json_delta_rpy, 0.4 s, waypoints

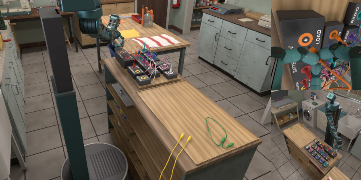R 425 478 1020, 47 -14 -87, 77 -41 48, 5, tips 0 -4 129, 12 7 137, -12 7 137. Base. Camera -169 -1163 1717, 34 77 -54, 92 -40 1

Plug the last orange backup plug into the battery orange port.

{"arm": {"position": {"x": -1.9, "y": 5.6, "z": -21.5}, "rotation": {"roll": -4.8, "pitch": -9.1, "yaw": 0.3}, "grip": 0.00, "thumb": {"thumb_x": 0.0, "thumb_y": 0.4, "thumb_z": 2.6}, "index": {"index_x": -19.0, "index_y": -9.0, "index_z": -18.0}, "middle": {"middle_x": 20.0, "middle_y": -9.0, "middle_z": -18.0}}}
